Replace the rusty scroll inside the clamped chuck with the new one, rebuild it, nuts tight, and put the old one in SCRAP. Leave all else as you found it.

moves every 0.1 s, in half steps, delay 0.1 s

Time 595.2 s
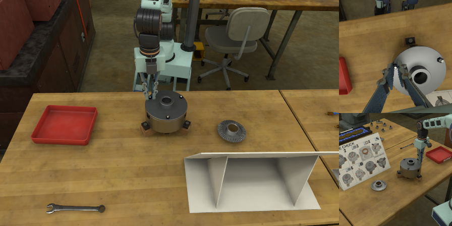C546 R490645410500600500592500538012e498546492

R500496500500396500500
R500496500498396501500
R501496502498396501500
R501496502500396500500
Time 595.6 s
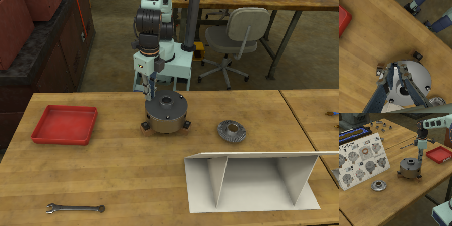C546 R490645410500600500547500588012e497546492

R500496500500398500500
R501496502500396500500
R501496502500396500500
R501496502500396500500
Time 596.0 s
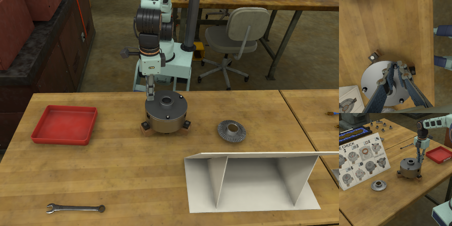C546 R490645410500600500462500593012e496545493

R501496502500396500500
R501496502501394502500
R501496502500394500500
R501496502500396500500
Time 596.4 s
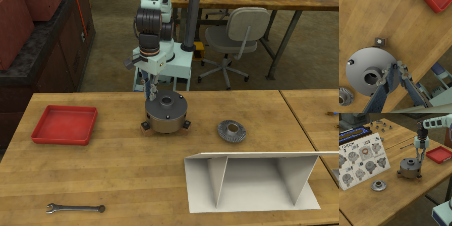C546 R490645410500600500408500538012e495546493

R501496502500396500500
R501496502500396500500
R501496502500396500500
R501496502498394501500
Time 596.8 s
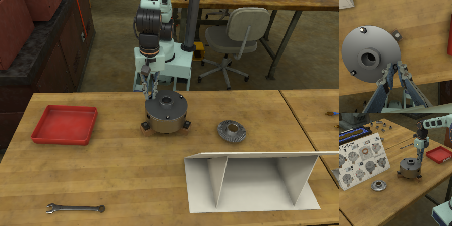C546 R490645410500600500404500472012e495546493

R501496502498396501500
R501496502500396500500
R500496500500398500500
R500496500500396500500
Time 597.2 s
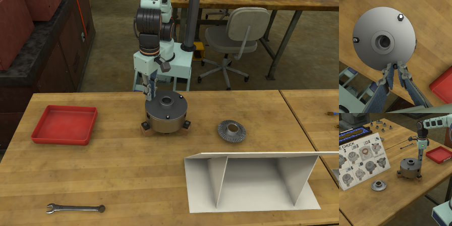C546 R490645410500600500452500412012e494546493

R500496500500396500500
R500496500498396501500
R500496500498396501500
R500496500498396501500
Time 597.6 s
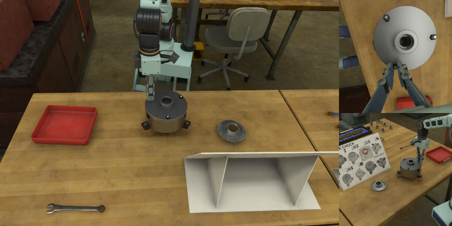C546 R490645410500600500528500404012e493546493

R500496500500396500500
R500496500500396500500
R500496500498402501510
R500496500498436501508
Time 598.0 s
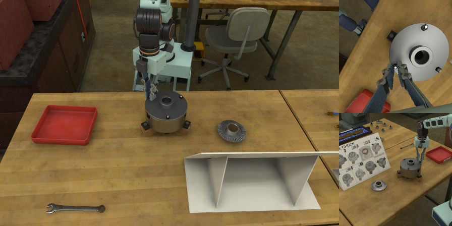C546 R490645410500600500591500458015e492546493

R500500503500474500500
hold
R500500500
hold
hold
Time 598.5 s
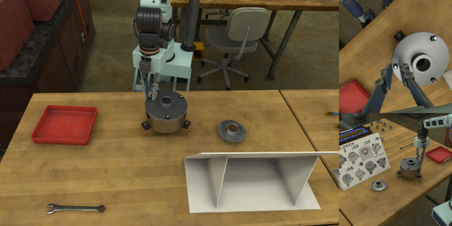C546 R490645410500600500595500469020e492546493

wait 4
R500502500
hold
hold
hold
R500500500500544500500
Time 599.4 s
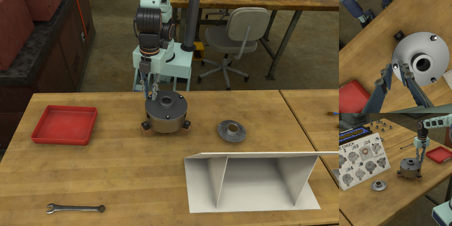C546 R490645410500600500595500469020e492546493

R500500500500586500500
R500500500500602500500
R500500500500604500500
R500500500500604500500
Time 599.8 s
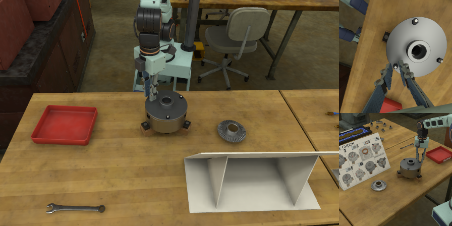C546 R490645410500600500560500420020e493546493

R500500500500606500500
R500500500500606500500
R500500500502604499500
R500500500502604499500
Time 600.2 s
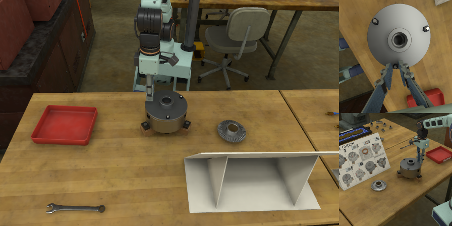C546 R490645410500600500477500403020e494546493

R500500500500606500500
R500500500500606500500
R500500500499606498500
R500500500500604500500
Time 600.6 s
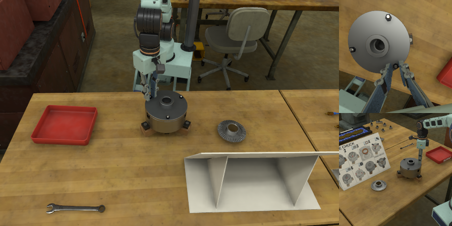C546 R490645410500600500414500448020e495546493

R501500502500604500500
R500500500500604500500
R500500500500606500500
R500500500500604500500
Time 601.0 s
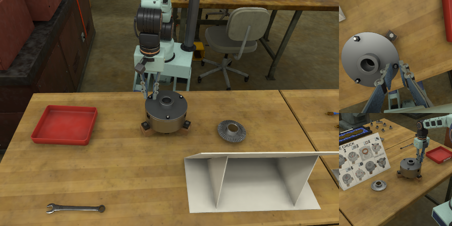C546 R490645410500600500403500524020e496545493

R500500500500604500500
R500500500499604498500
R500500500499604498500
R500500500500604500500
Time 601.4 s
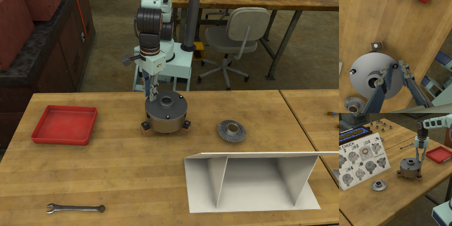C546 R490645410500600500449500586020e496545493

R500500500502604499500
R500500500500604500500
R500500500500604500500
R500500500500604500500
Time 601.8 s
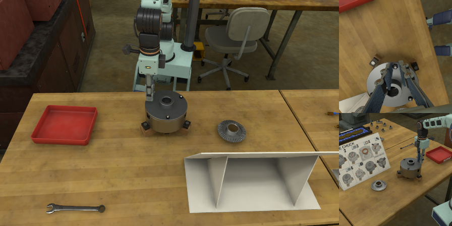C546 R490645410500600500524500597020e497546492

R500500500500606500500
R500500500500604500500
R500500500500598500488
R500500500499558498500
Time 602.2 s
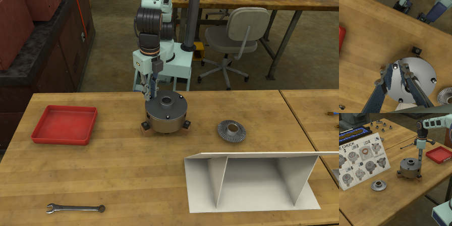C546 R490645410500600500580500560020e498546492

R500500500500512500500
R500498500500456500500
R500498500500416500500
R500498500498400501500
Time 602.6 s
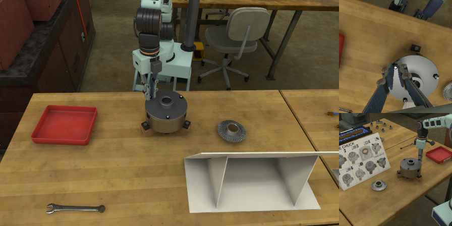C546 R490645410500600500570500571012e497546492

R500498500498394501495
R501498502500396500500
R501498502500396500500
R501498502500396500500
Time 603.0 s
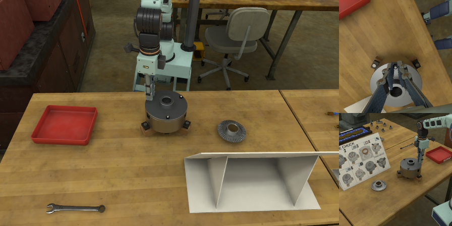C546 R490645410500600500509500600012e497545493

R501498502501396502500
R501498502501396502500
R501498502500398500500
R501498502500396500500
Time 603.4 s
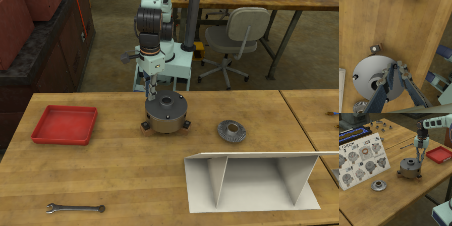C546 R490645410500600500436500577012e496545493

R501498502500396500500
R501498502501396502500
R501498502501396502500
R501498502500396500500
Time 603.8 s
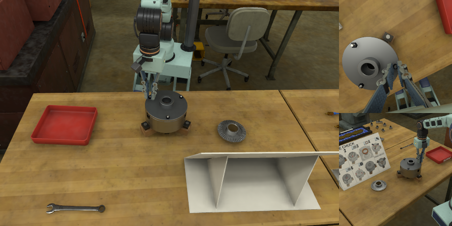C546 R490645410500600500400500510012e496545493

R501498502500396500500
R501498502500394500500
R501498502501396502500
R501500502501396502500
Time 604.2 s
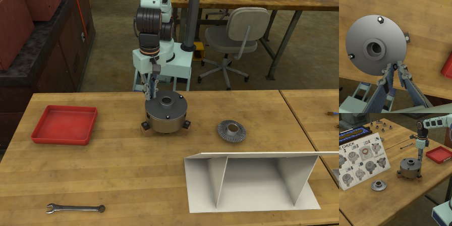C546 R490645410500600500423500437012e495545493

R498500501500396500500
R498500501500396500500
R500500500500398500500
R500500500500398500500
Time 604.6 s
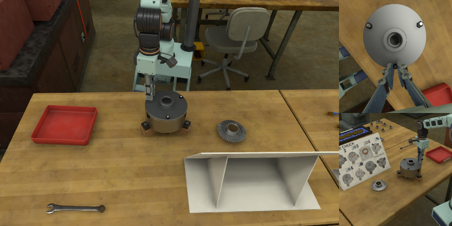C546 R490645410500600500499500400012e494546493

R500500500498396501500
R500500500498396501500
R500500500500396500500
R500500500501396502500
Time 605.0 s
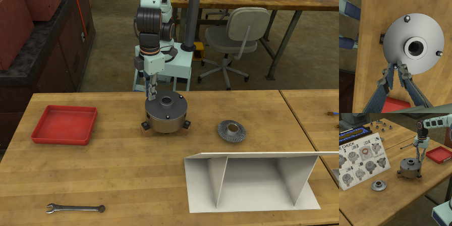C546 R490645410500600500562500421012e493546493

R500500500500402500510
R500500500500436500508
R500500500500474500500
hold
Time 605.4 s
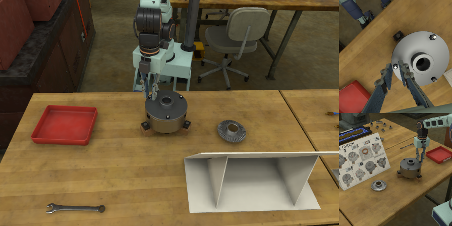C546 R490645410500600500595500468020e493546493

hold
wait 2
R500500500500544500500
R500500500500586500500
R500500500500602500500
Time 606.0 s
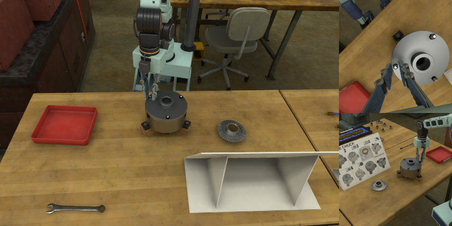C546 R490645410500600500590500457020e493546493

R500500500500604500500
R500500500500604500500
R500498500500602500500
R500500500500604500500
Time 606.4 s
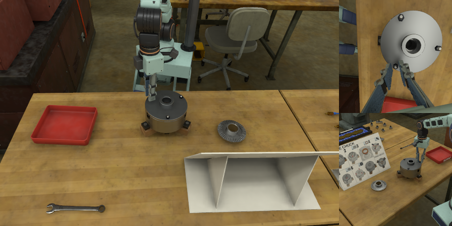C546 R490645410500600500526500403020e494546493

R500500500500604500500
R501500502500604500500
R500500500500604500500
R500500500500602500500
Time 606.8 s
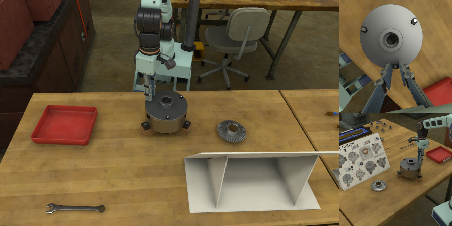C546 R490645410500600500459500409020e494545493

R500500500500602500500
R500500500499604498500
R500500500499604498500
R500500500502604499500
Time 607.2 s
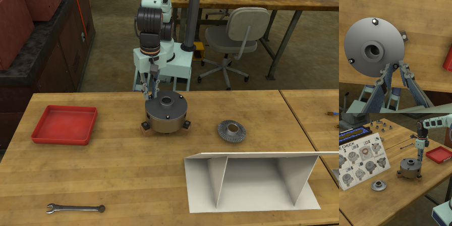C546 R490645410500600499404500473020e495545493

R500500500502604499500
R500500500500604500500
R500500500500602500500
R500500500500602500500
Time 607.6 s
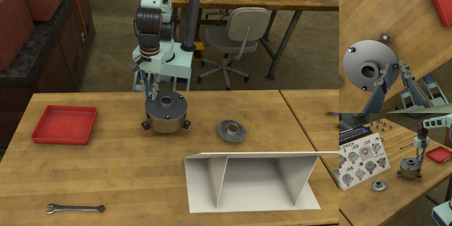C546 R490645410500600500408500540020e496545493

R500500500500604500500
R500500500499604498500
R500500500499604498500
R500500500500602500500
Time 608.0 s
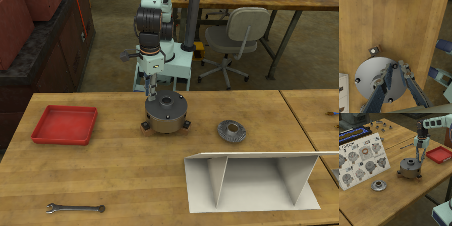C546 R490645410500600500472500596020e497545493

R500500500500602500500
R500500500500604500500
R500500500500604500500
R500500500500604500500
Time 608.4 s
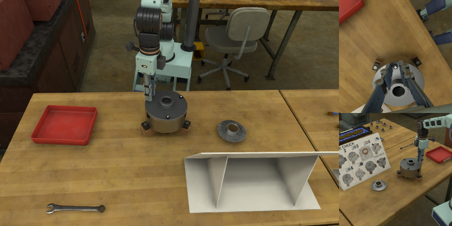C546 R490645410500600500547500588020e498545493

R500500500500596500488
R500500500500558500500
R500500500500510500500
R500500500500454500500
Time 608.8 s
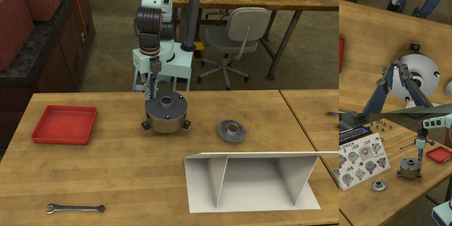C546 R490645410500600500586500551013e498545493

R500500500500410500500
R500500500500392500495
R500500500500390500500
R501500502500388500500
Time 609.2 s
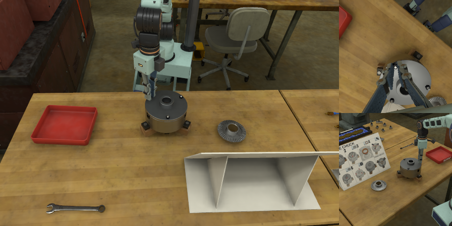C546 R490645410500600500538500593012e497545493

R501500502500390500500
R501500502500390500500
R501500502500388500500
R501500502500388500500
